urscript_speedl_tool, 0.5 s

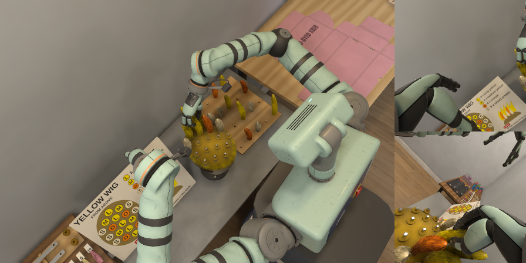R -118 922 457, 2 100 -7, -66 -4 -75, 12, tips 13 29 103, 20 52 104, 6 55 105. L -218 762 251, 0 100 0, 79 0 -61, 81, tips 13 10 103, 18 -89 104, 3 -90 105. Base. Camera 1302, -11 91 41, 99 12 0

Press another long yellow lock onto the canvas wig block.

speedl(in_tool([0.000, -0.001, 0.032, 0.00, 0.00, 0.00]), a=5) # right
rq_move(255) # right
set_thumb([0.005, 0.006, -0.003]) # right
set_index([-0.001, -0.007, -0.002]) # right
set_middle([-0.001, 0.001, 0.004]) # right
speedl(in_tool([0.000, 0.002, -0.001, 0.00, 0.00, 0.00]), a=5) # left
rq_move(0) # left
set_thumb([0.000, 0.000, 0.000]) # left
set_index([0.000, 0.000, 0.000]) # left
set_middle([0.000, 0.000, 0.000]) # left
set_base([0.000, 0.000, 0.000])
